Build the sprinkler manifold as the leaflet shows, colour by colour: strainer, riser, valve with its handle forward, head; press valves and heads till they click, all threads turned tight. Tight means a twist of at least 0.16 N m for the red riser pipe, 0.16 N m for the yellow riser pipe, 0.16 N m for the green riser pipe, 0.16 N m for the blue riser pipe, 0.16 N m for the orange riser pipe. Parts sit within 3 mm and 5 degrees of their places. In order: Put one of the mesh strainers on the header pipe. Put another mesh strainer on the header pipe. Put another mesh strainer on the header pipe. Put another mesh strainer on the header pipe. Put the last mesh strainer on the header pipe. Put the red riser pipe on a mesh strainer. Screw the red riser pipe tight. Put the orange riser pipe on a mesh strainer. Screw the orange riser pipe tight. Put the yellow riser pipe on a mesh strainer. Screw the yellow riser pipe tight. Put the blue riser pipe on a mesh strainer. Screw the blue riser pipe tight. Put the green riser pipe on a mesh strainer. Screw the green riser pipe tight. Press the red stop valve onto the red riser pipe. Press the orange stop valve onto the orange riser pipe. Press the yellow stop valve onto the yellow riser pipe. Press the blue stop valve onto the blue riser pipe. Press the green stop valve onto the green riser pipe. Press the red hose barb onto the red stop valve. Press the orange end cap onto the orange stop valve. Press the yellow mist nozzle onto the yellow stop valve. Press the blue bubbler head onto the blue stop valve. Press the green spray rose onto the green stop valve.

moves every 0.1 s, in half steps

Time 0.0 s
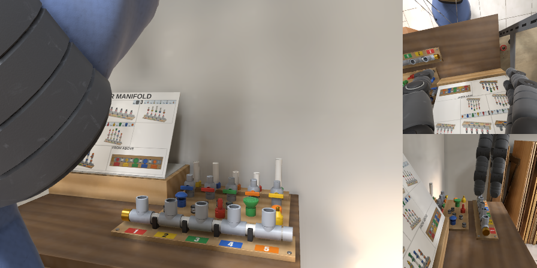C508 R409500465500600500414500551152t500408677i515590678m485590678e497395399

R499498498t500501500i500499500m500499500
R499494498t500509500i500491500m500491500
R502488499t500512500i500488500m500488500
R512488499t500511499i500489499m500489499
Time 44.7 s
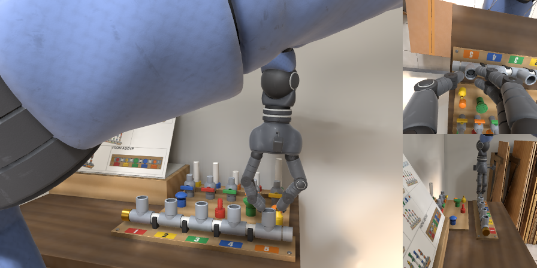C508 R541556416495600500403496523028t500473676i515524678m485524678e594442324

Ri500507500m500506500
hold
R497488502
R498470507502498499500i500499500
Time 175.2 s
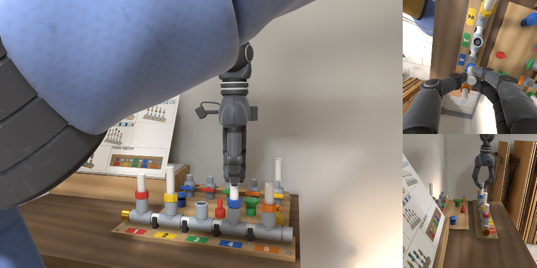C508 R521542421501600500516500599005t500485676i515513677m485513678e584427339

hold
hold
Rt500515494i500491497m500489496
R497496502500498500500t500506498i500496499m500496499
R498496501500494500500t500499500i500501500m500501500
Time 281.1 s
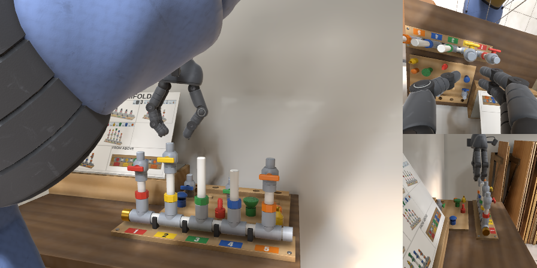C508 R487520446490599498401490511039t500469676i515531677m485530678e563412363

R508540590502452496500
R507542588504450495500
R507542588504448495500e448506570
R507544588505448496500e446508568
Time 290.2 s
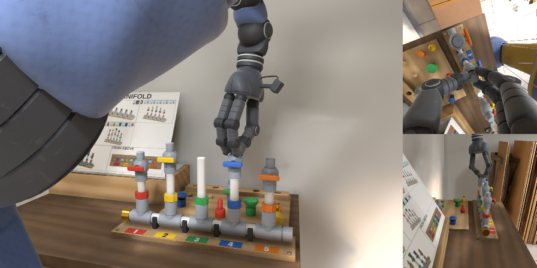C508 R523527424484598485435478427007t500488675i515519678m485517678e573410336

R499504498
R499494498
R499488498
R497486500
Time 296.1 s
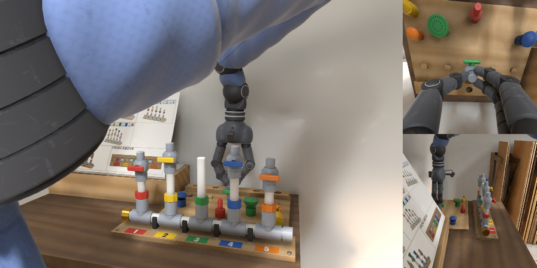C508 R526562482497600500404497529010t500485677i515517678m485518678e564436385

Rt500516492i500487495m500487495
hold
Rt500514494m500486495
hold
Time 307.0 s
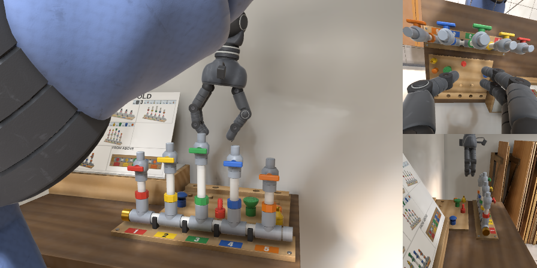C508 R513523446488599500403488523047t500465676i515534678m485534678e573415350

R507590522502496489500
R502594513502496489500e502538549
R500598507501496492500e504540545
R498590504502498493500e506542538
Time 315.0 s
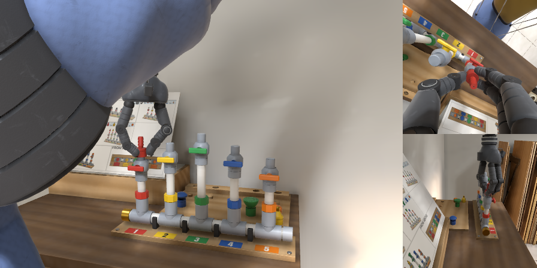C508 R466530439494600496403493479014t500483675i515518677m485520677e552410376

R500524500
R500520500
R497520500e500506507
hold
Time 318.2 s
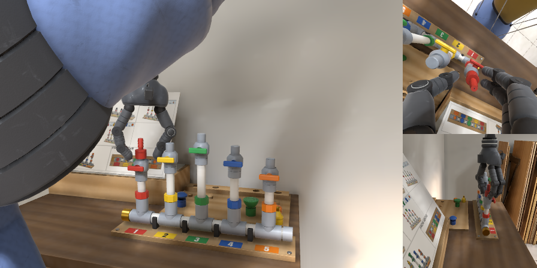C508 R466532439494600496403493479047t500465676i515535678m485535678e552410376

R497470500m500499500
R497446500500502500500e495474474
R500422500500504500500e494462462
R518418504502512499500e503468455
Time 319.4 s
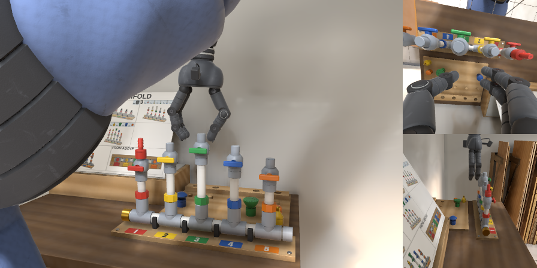C508 R502522444494600499404494526047t500465676i515534678m485534678e567412355

R573542510500536497500
R571542511500534497500e531536491
R572540513502534496500e527530489
R572542513502536496500
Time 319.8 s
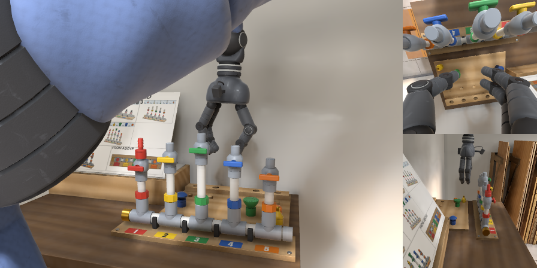C508 R520532447495600501414495551047t500465676i515534678m485534678e574419352

R574542511500534497500
R577544512500534497500
R580548512500534497500e525538493
R580552512500534497500
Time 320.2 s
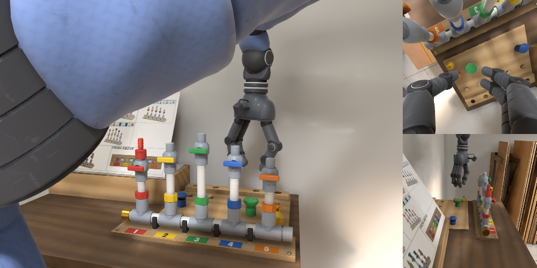C508 R538543449496600501431496572047t500465676i515534678m485534678e581428350

R574558511500532497500
R563562510500526497500
R546564508502522496500e516542508
R525554503502516496500e512532509
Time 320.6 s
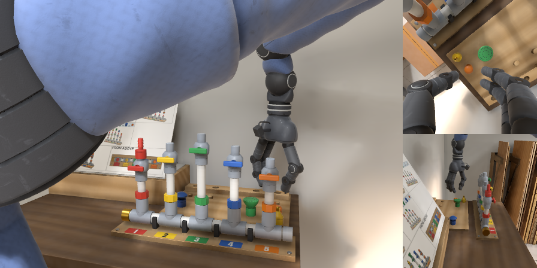C508 R552558451498600502448498585047t500465676i515534678m485534678e585437351

R507534502e508522507
R497520500
R496512498
R497504500500500500500
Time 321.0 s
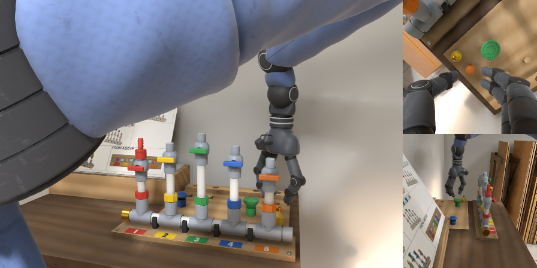C508 R554564452499600502450498587047t500465676i515534678m485534678e586441352

R497500500
hold
hold
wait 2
R496510498t500504501i500495500m500495500
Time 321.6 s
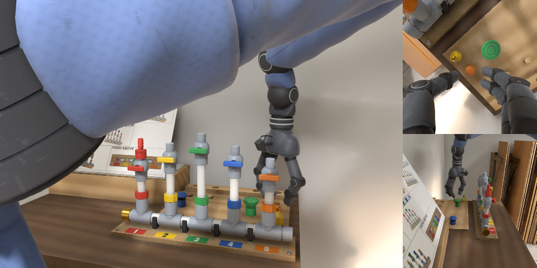C508 R554564452499600502450498587047t500465676i515534678m485534678e586441352

R496524498
R496532498t500505500i500495500m500495500
R496528501t500506500i500495500m500495500
R496520501t500506500i500495500m500495500
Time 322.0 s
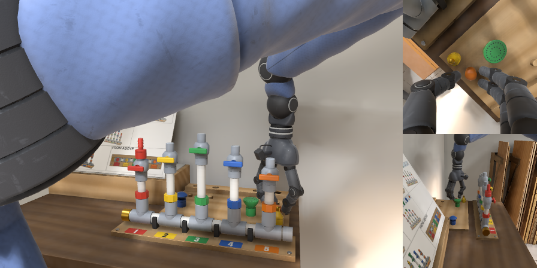C508 R553571452499600502450498587035t500470677i515528678m485529678e587445354

R496512498t500506500i500495500m500495500
R498506497t500506500i500495500m500495500
Rt500506500i500495500m500495500
Rt500506500i500495500m500495500
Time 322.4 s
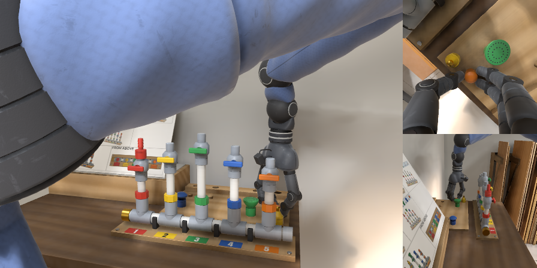C508 R553573451499600502450498587022t500478677i515522678m485523678e588446354

Rt500506500i500495500m500494500
Rt500503499i500498499m500497499
Rt500509496i500493497m500493497
Rt500514493i500489495m500489495
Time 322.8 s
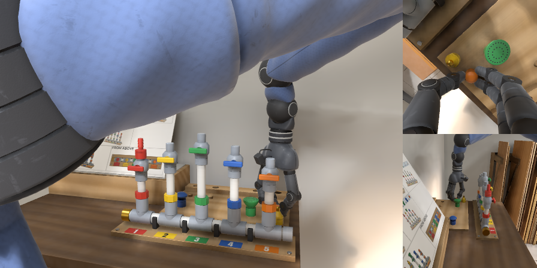C508 R553573451499600502450498587017t500480677i515520678m485521678e588446354

Rt500516493i500488496m500488496
R497496500m500488496
R497488500
R497480500
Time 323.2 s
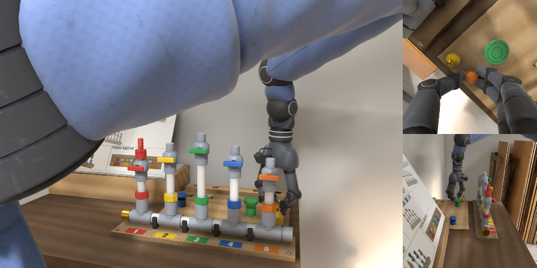C508 R553572452499600502450498587016t500481676i515519678m485520678e587446354

R496466495e495482494
R494452489
R489430478
R483416465
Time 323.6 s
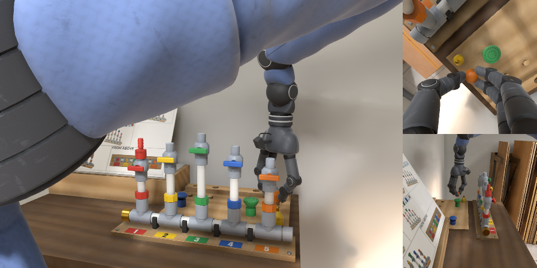C508 R552560448499600502450497587016t500481676i515519678m485520678e587440350

R480408455e500458447
R478408449e499456443
R477408447498500501500e500462440
R479408446e498464438
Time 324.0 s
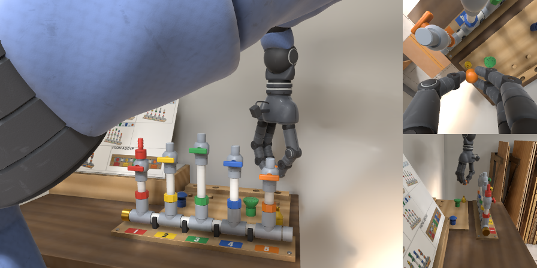C508 R547540437498600503450496586016t500481676i515519678m485520678e586430337

R478410444498500501500e498466438
R476410443498500501500e498468438
R475412441e496470438
R474422439498500501500e494474439
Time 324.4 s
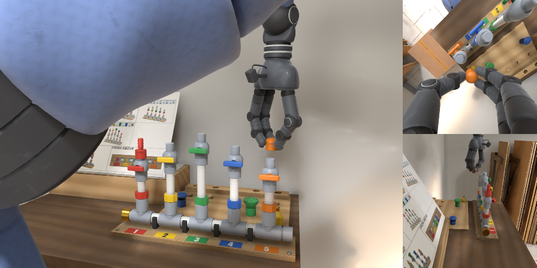C508 R543521424498600504450495586016t500481676i515519678m485520678e585423322

R476458443e493476445
R481496452e494480456
R488516471498500501500e500496477
R494522492e506510495
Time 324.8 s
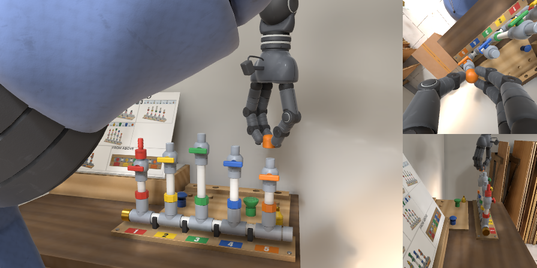C508 R540520416497600504450495586016t500481676i515519678m485520678e584418313

R497518500
R497508500
R496500498
R496498498
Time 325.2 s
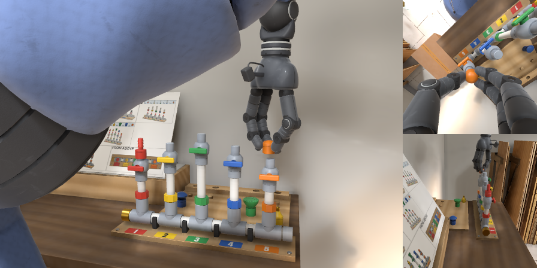C508 R540523416497600503450496586016t500481676i515519678m485520678e584419314

hold
hold
hold
R500504500
R503510498498500501500
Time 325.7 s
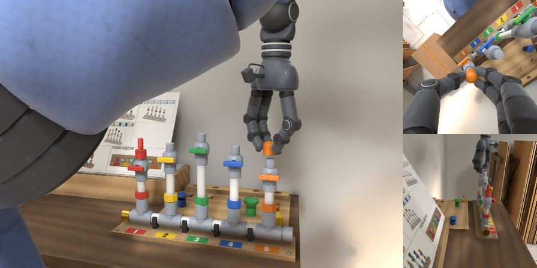C508 R540524416497600503450496586016t500481676i515519678m485520678e584420314

R503512498
R499510498
R496510498
R496508498
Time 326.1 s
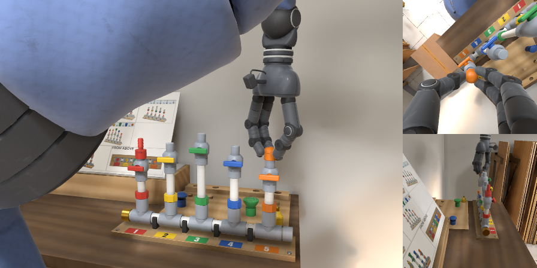C508 R540527416497600503450496586016t500481676i515519678m485520678e585422314

R497504500
hold
hold
R497502500t500518492i500485494m500484494
R497504500t500530485i500476490m500474489
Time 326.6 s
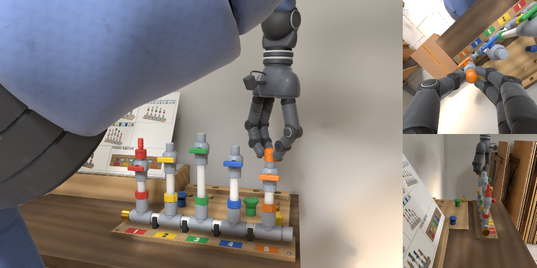C508 R541527416497600503450496586016t500481676i515519678m485520678e586422315

R497508500t500537479i500469486m500468485
R496512498i500470486
R497514500t500537478
R497512500
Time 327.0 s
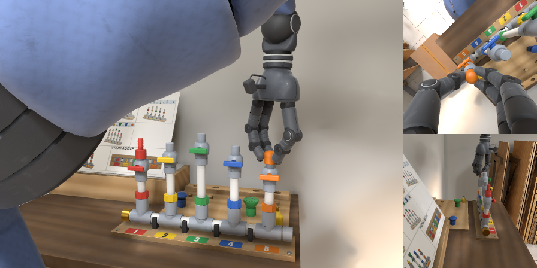C508 R540529416496600503450496586014t500482675i515518677m485520678e586423315

R499516498
R499520498e504508502
R499522498
R497518500
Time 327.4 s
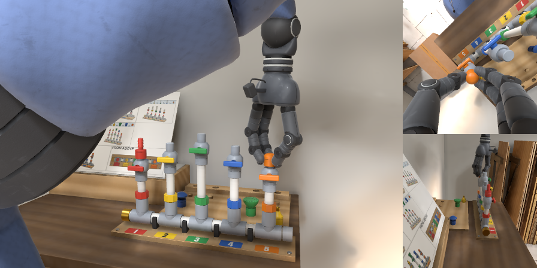C508 R540531416497600503450496586013t500483675i515518677m485520677e586423315

hold
R499518498
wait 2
R499510498
R497502500
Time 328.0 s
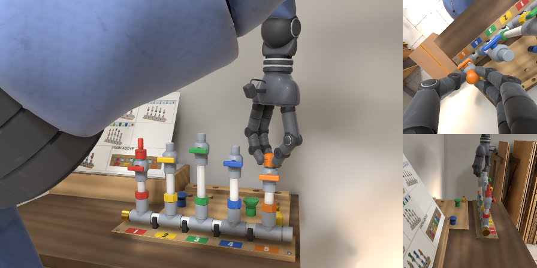C508 R540531416496600503450495586013t500483675i515518677m485520677e587424315

R497496500
R497490500
hold
R496492498
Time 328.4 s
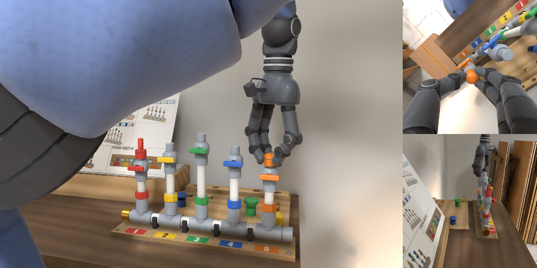C508 R541530416496600503450496586013t500483675i515518677m485520678e586424315

hold
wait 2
R497496500
R497500500
R495504496
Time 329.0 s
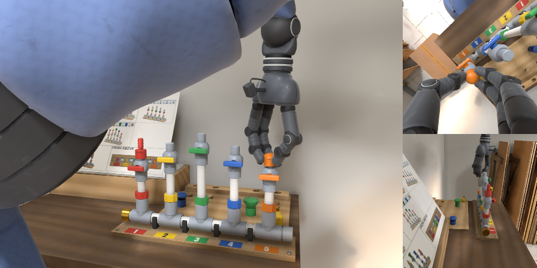C508 R540531416497600503450496586013t500483675i515518677m485520678e587423315

R494506495
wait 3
Rt500519491i500484494m500483494
Rt500501500i500499500m500499500
Rt500499500i500501500m500501500
Rt500498500i500502500m500502500
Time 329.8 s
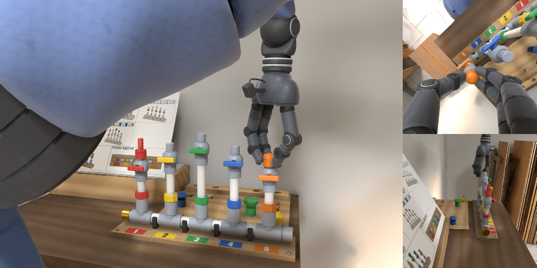C508 R540531415497600503450495586017t500481675i515520678m485522678e587424315

R496504498t500497500i500503500m500503500
Rt500491500i500508500m500507500
Rt500484501i500515500m500513500
Rt500487501i500512500m500510500
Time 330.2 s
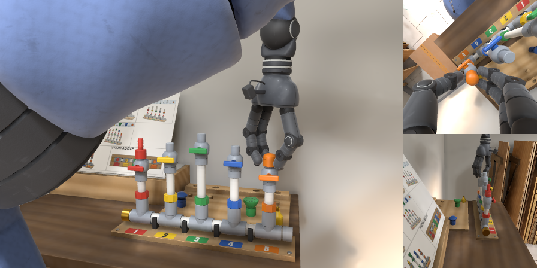C508 R540532415496600503450496586034t500472676i515528678m485529678e587424315

Ri500506500m500505500
hold
R497488500
R497470500
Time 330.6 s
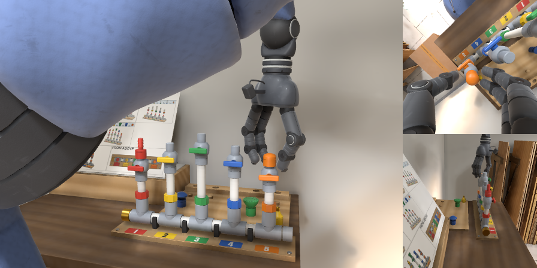C508 R540531415496600503450496586047t500465676i515534678m485534678e587424315

R500452507500492500500e486478495
R507442525499476498500
R515466546499462498500
R524520565499450498500
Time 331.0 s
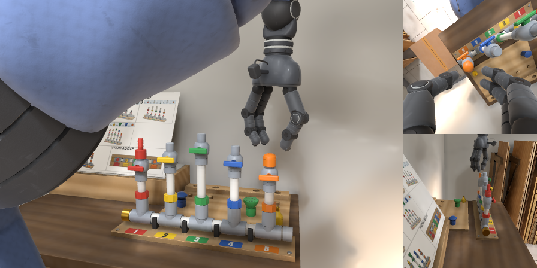C508 R542521421496600502436496577047t500465676i515534678m485534678e583418318

R529562568499440498500e499516568
R527576565502436499500e498520567
R523580553503436498500e502526562
R516588541503438498500e505534556
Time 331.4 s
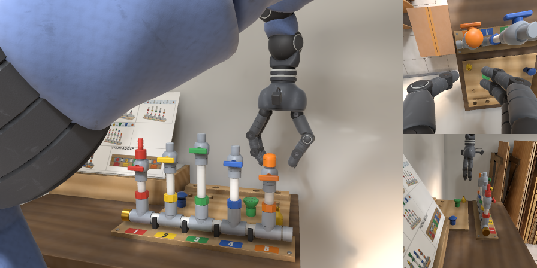C508 R549538435496600499408497539047t500465676i515534678m485534678e582421334

R510588530503446498500e516552548
R506584518502456499500e528570534
R503566508503472500500
R498544501503488500500
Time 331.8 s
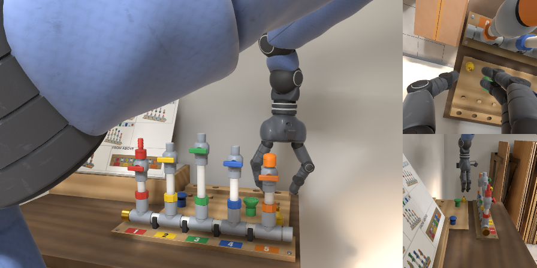C508 R551556439496600498400497507047t500465676i515534678m485534678e586433342

R496522498502496499500
R494510499
R496504501
hold
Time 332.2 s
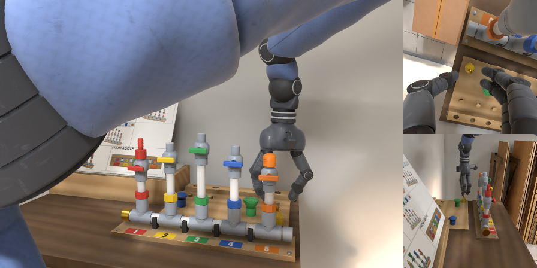C508 R551560439497600499400497505047t500465676i515534678m485534678e586435344

R499498498
hold
hold
hold
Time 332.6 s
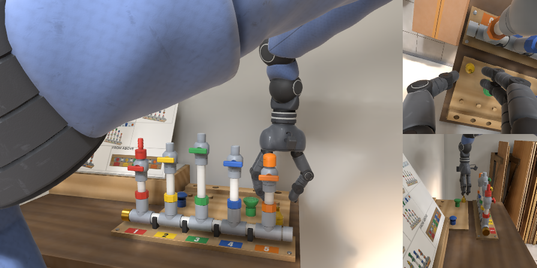C508 R551560439497600499400497505047t500465676i515534678m485534678e587435343

R497518500t500504500i500496500m500495500
R499540498
R499546498t500504500i500496500m500495500e517544509
R499542498t500504500i500496500m500495500e522554506
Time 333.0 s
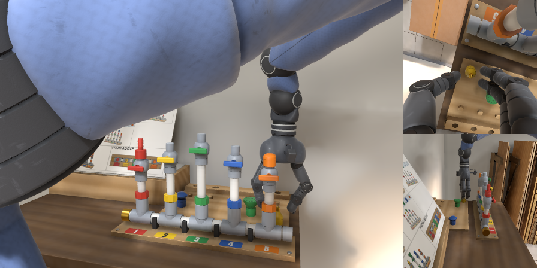C508 R551568439497600499400497505038t500469676i515530678m485529678e588440345

R498532497t500504500i500496500m500495500e516544505
R498520497t500504501i500496501m500495500
R494508499t500504501i500496501m500495500
Rt500504500i500495500m500495500
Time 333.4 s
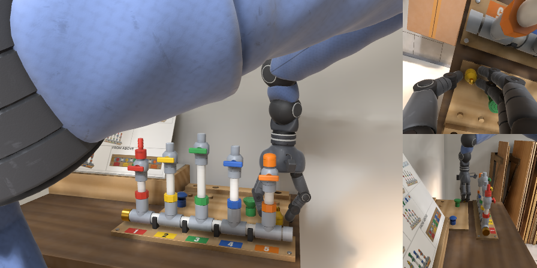C508 R551573439497600499400497505028t500474677i515526679m485523678e591446346

Rt500506500i500494500m500495500
Rt500506500i500494500m500495500
Rt500505500i500494500m500495500
Rt500500499i500494500m500499500
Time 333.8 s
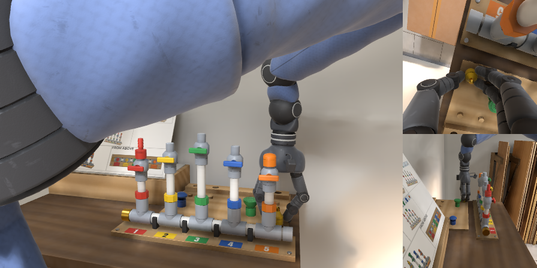C508 R551573439497600499400497505019t500478677i515520679m485520679e591446346

Rt500504499i500497499m500497499
Rt500511496i500494497m500492497
Rt500514495i500493496m500490496
Ri500492497
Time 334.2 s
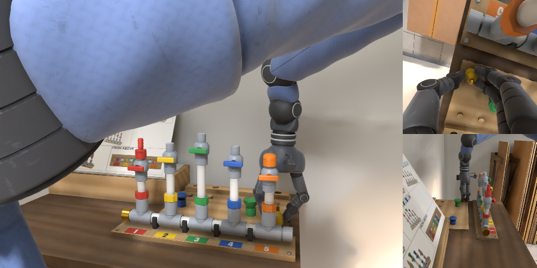C508 R551573439497600499400497505017t500480677i515519678m485519678e591446346

hold
R499490498
R497478500
R497462500
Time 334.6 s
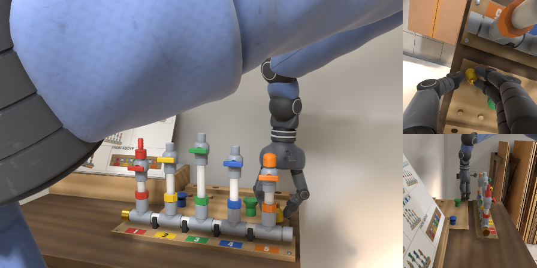C508 R551570439497600499400497505016t500480676i515519678m485519678e590445345

R496448498500498500500
R493426498500496500500
R490404500500496500500e483452485
R484394499499496498500t500512496i500491497m500490497e479444486
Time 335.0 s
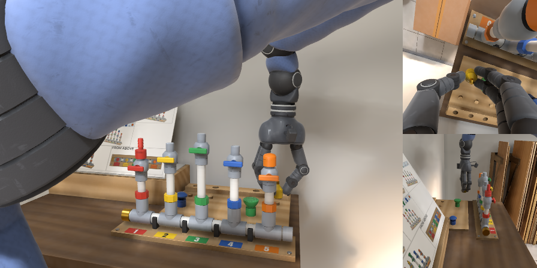C508 R550552439497600500400497502016t500480676i515519678m485519678e588437341

R477392500499494498500t500514495i500490497m500488496e478448487
R470394497498492501500t500515494i500489496m500487495e477452490
R463396498498494501500t500516494i500488496e476450491
R452402496498494501500e472450496
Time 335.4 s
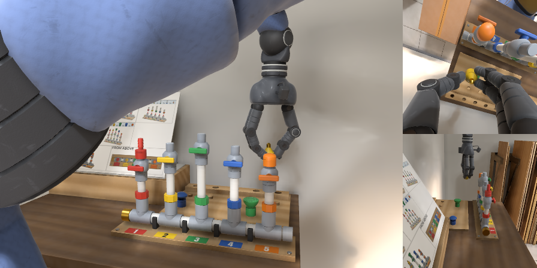C508 R543529439497600500400497497016t500480676i515518678m485519678e583425338

R440410493498492501500e467450500
R424422493498492501500e454432502
R413436491498494501500e440418500
R402452489498494501500e441428505
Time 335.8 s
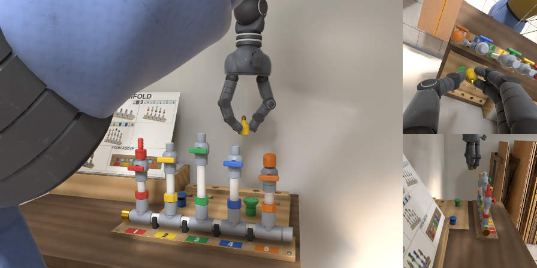C508 R526514437496600499400496492016t500480676i515518678m485519678e572409338

R396466489498492501500e457456516
R393476488498492501500e470476523
R393482488500494503500e475484527
R392488490500494503500e476488531
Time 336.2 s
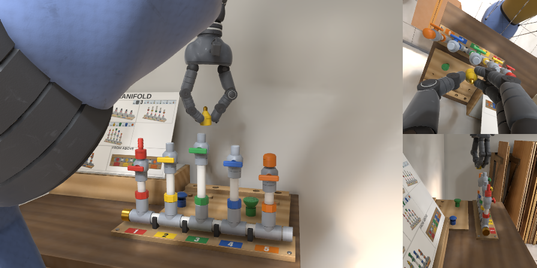C508 R503509435496600498401496487016t500480676i515518678m485519678e563400343

R392496490500494503500e476492538
R404514490500496503500e483502541
R426530491500496503500
R458536494
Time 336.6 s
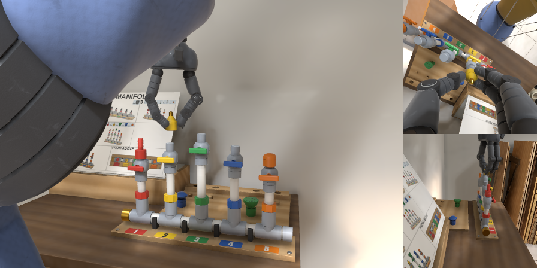C508 R484513434496600498402496483016t500480676i515518678m485519678e557398352

R486530498
R496520498t500513495i500490497m500488496
R496510498t500511496i500492497m500490497
hold
